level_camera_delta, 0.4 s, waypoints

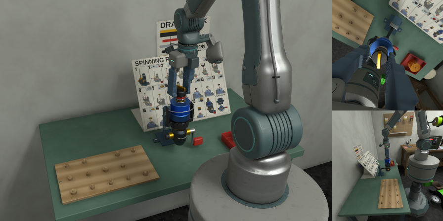R 75 565 1065, 0 100 1, 81 0 59, 46. Base. Camera 836, 1 52 85, 100 -2 0

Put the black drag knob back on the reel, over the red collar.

R492500509499429499500 B500500500
